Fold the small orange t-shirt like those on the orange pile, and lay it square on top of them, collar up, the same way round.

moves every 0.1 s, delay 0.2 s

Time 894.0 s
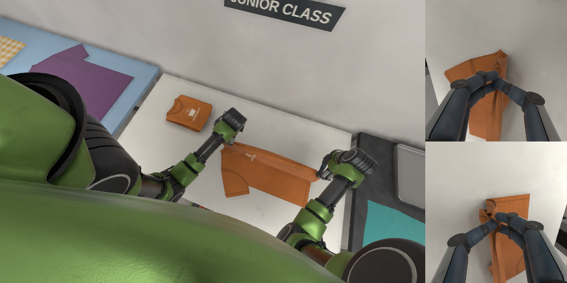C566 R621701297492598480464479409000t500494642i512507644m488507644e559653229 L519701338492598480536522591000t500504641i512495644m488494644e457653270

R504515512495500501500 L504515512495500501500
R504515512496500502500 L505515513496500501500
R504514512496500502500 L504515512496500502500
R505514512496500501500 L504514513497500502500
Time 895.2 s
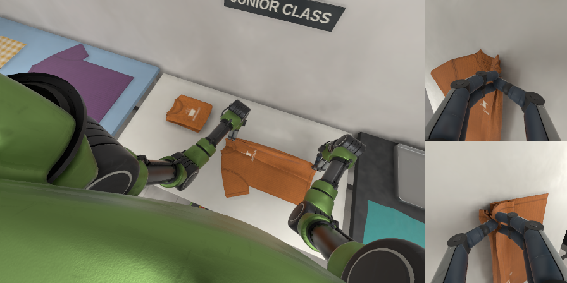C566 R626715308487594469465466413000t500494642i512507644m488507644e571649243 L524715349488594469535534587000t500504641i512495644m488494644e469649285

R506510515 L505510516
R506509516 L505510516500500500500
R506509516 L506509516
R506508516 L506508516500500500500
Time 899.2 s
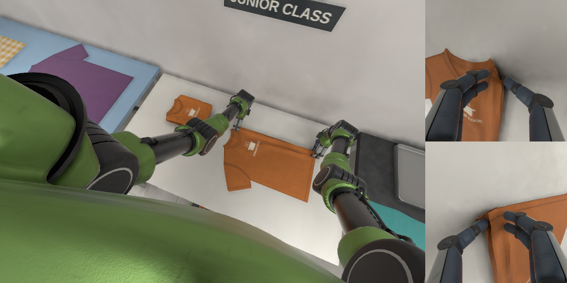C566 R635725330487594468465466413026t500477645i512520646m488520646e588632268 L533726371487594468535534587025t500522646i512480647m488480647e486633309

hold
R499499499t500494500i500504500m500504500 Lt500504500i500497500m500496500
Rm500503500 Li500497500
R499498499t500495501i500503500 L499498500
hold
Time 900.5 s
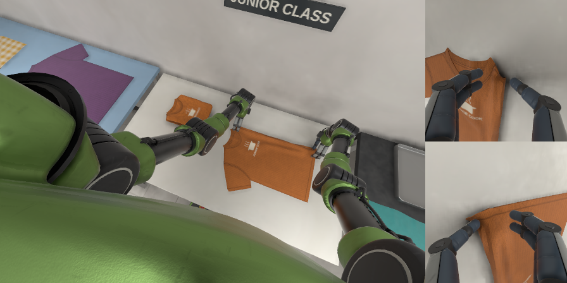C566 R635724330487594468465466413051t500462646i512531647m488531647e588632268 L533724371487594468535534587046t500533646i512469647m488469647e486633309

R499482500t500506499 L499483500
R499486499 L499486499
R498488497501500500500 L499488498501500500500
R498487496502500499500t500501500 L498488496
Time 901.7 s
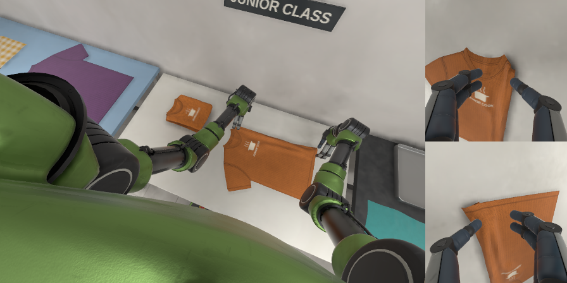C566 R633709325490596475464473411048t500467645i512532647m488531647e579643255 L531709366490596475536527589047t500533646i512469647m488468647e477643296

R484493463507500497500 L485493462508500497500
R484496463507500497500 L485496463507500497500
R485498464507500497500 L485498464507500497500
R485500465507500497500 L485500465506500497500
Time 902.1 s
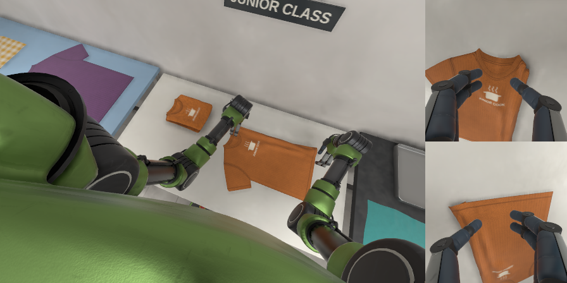C566 R628706315494599484463483408048t500467645i512532647m488531647e570650241 L527706355493599484537517591047t500533646i512469647m488468647e468650283

R485502465506500498500 L485502465506500497500
R485504465506500498500 L486504465506500497500
R486505467505500498500 L486505467506500498500
R488506470505500498500 L488506470505500498500
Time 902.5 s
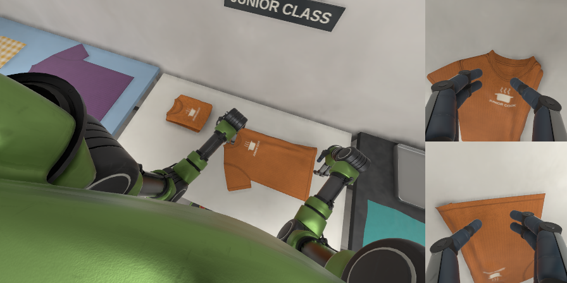C566 R624706304497600492463491407048t500467645i512532647m488531647e560653229 L523706345497600492537509592047t500533646i512469647m488468647e458653271

R490506475504500498500 L489506475504500498500
R491505479503500499500 L491506479
R493504484502501499500 L493505484502500499500
R495503488 L495504489
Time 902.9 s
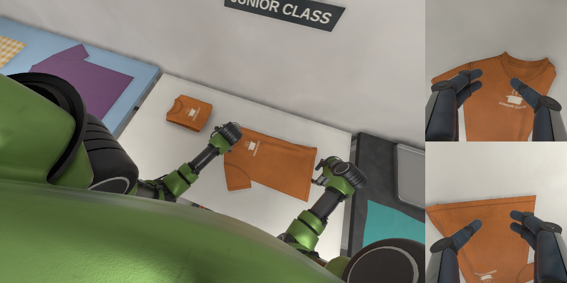C566 R620708296499600498463498407048t500467645i512532647m488531647e551654221 L519708336499600498537502593047t500533646i512469647m488468647e449654263

R497503493501500500500 L497503493
L498501496
R499500498
hold
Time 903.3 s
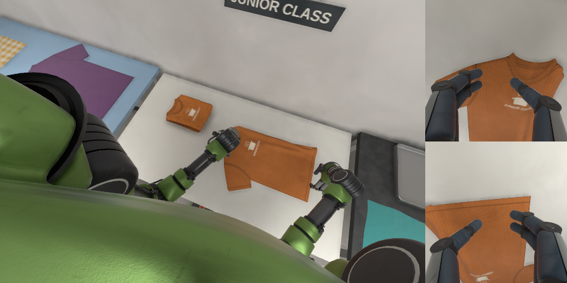C566 R618709292500600500463500407048t500467645i512532647m488531647e548654218 L517709332500600499537501593047t500533646i512469647m488468647e445654259

hold
R499501499 L500502499
R499504500 L500505498
R500510500 L501510498
R500515501 L502515497
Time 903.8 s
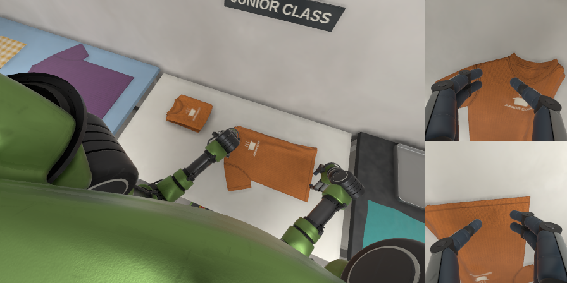C566 R618709292500600500463500407048t500467645i512532647m488531647e547654217 L517709332500600499537501593047t500533646i512469647m488468647e445654259

R500520501 L502520496
R500522501 L502522496
R500524501 L502524496
R500524501 L502524496
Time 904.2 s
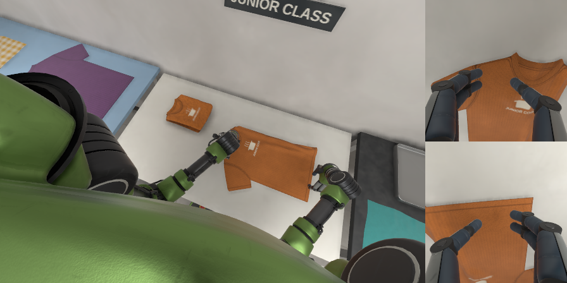C566 R618714292500600500463500407048t500467645i512532647m488531647e548654218 L517714331500600499537501593047t500533646i512469647m488468647e445654259

R500523501 L503523496
R500521500 L503521496
R500516500 L502516496
R499511500 L501512497
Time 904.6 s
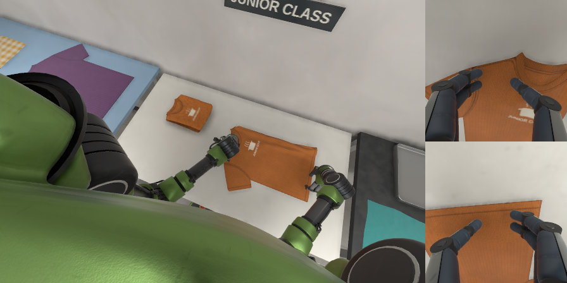C566 R618721292499600500463500407048t500467645i512532647m488531647e549654219 L518722330500600499537501593047t500533646i512469647m488468647e446654260

R499507500 L500507498
R499505500 L499505499
R500504500 L499504499
R500505499 L499505499
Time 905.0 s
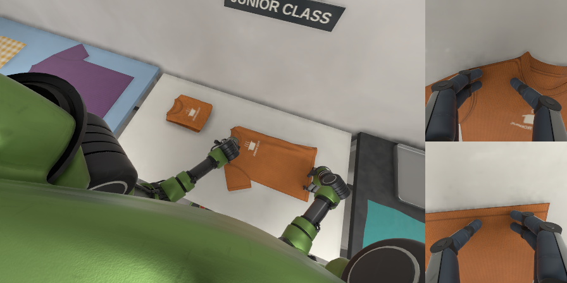C566 R618726293499600500463500407048t500467645i512532647m488531647e549654219 L519726329500600499537501593047t500533646i512469647m488468647e446654261

R499505499 L499505499
R499504499 L499505499
hold
hold
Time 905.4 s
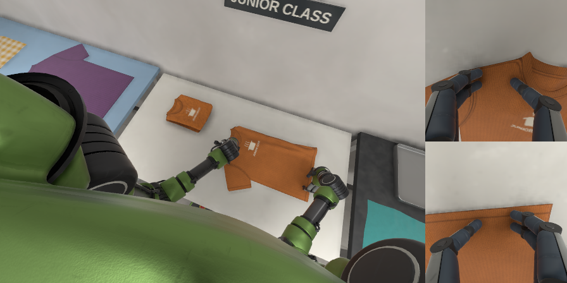C566 R618728293500600500463500407047t500467645i512532646m488531647e550654220 L519728329500600500537500593047t500533646i512469647m488468647e446654261

hold
Rm500501500
Lt500499500i500501500
R500503500t500507499i500495500m500495500 L499503500t500495499i500504499m500504499
R500503501t500515496i500489498m500489498 L500503501t500489497i500509498m500509498
R500503502t500525492i500481495m500481495 L500503502t500480494i500516496m500516496
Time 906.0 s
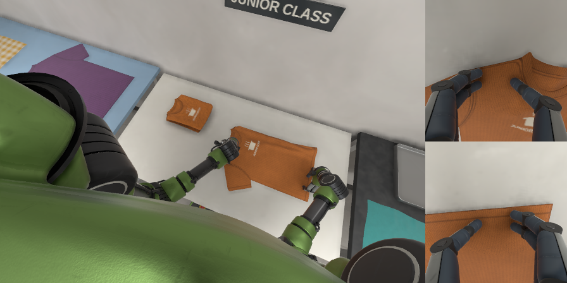C566 R619728293500600500463500407048t500467645i512532646m488532646e550654220 L519728330500600500537500593047t500533646i512469647m488468647e447654261

R500503502t500529489i500476493m500476493 L500503502t500473490i500522494m500522494
R500502502t500519493i500483495m500482495 L500502503i500518495m500518495
R500500502t500506499i500492499m500491499 L501500503t500489497i500511498m500511498
R500499502t500497504i500499502m500499502 Lt500500503i500503501m500503501
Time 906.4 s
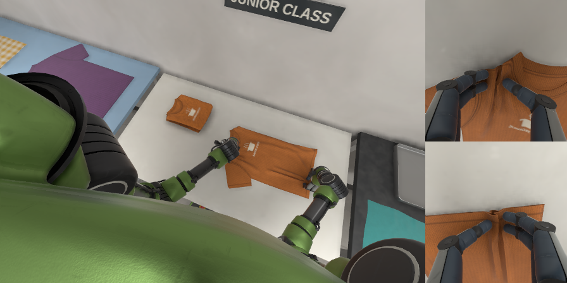C566 R619728294500600500463500407009t500489639i512516642m488516642e550654220 L519728330500600499537501593015t500515640i512483643m488482643e447654261

Rt500496504i500501502m500501502 L500499502t500503504i500500502m500501502
R501500502t500494504i500503502m500503502 L500500502t500505504i500498502m500498502
R501500502t500490505i500506503m500507503 L501500503t500509504i500494502m500494502
R501500503t500488504i500508503m500509503 Lt500511505i500492503m500492503
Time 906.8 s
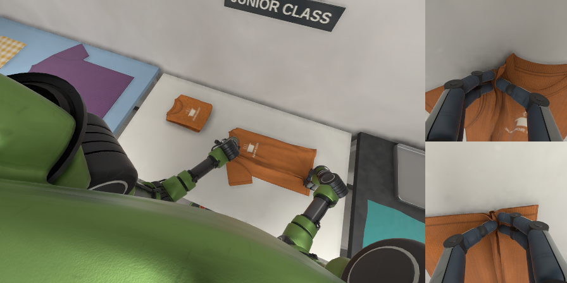C566 R619728294500600500463500407001t500492640i512511643m488510643e551654221 L520729331500600499537501593002t500509640i512489643m488489643e448654262

Rt500491504i500506503m500506503 L501501502t500508504i500494503m500494503
R500502502t500493503i500505502m500505502 L500502502t500506503i500495502
R500503502t500498503i500501502m500500502 L500503502t500502502i500500501m500500502
R501503502t500505499i500495499m500495499 L500503501t500495498i500505498m500504499
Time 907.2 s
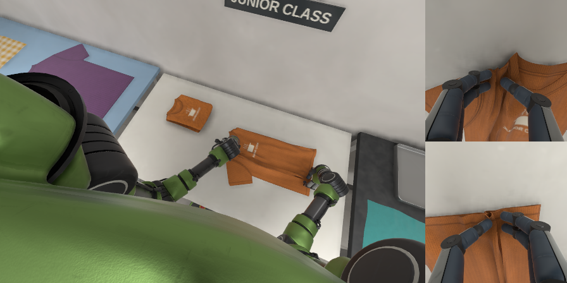C566 R620728295500600500463500407015t500484644i512516645m488516646e552654222 L520728332500600500537500593016t500517644i512484646m488483646e448654263

R501503502t500515494i500487496m500487496 L500503502t500487495i500511496m500510497
R501504503t500524487i500479491m500479491 L500503502t500479490i500518493m500517493
Rt500522488i500481492m500481492 L501502503t500478488i500518492m500518492
R501501502t500516492 Lt500481489i500517493m500516493
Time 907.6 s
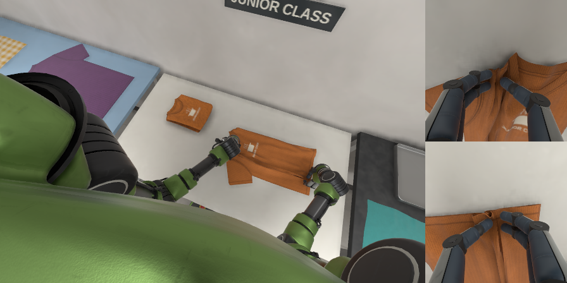C566 R620728297500600500463500407008t500488643i512513645m488513645e552654222 L521728333500600500537500593009t500513643i512487645m488486645e449654263

R500500502t500516491i500485494m500485494 L500500502t500481489m500516493
R501500502t500518490i500484493m500484493 L500500502t500480489i500518492m500517493
R501501502t500519489i500483492 L501501502
R501501502m500484492 L501501502m500517492
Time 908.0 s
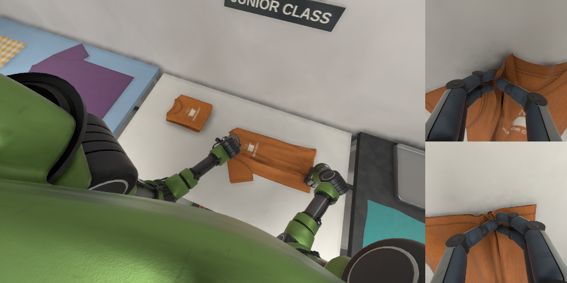C566 R620728297500600500463500407000t500494641i512508643m488507643e553654222 L521728333500600499537501593000t500507641i512490644m488491644e450654263

R501501502 L501501502t500480489i500519491
hold
hold
hold
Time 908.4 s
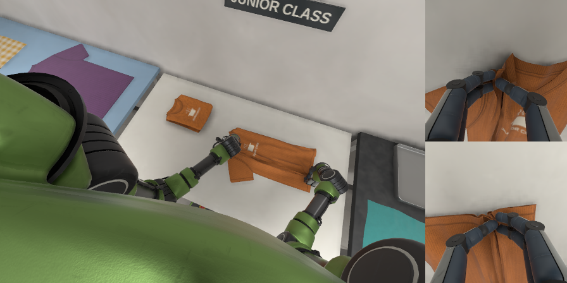C566 R620728298500600500463500407000t500494641i512507644m488507644e553654223 L521728334500600499537501593000t500507641i512490644m488491644e450654264

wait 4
R500500500 L499500500
R500499501 L499499500
R501496501 L499497501t500480488
R501494502 L500494502m500518492
R502490503 L500491504
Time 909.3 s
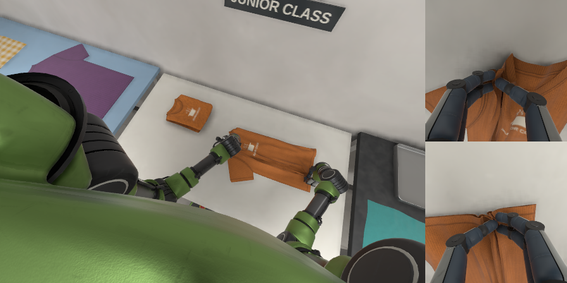C566 R621728298500600500463500407000t500494641i512507644m488507644e554654223 L521728335500600499537501593000t500507641i512490645m488491644e451654264

R502488505 L501488505
R503485506m500484492 L502486507
R504484508 L502484508
R505482510 L503482511
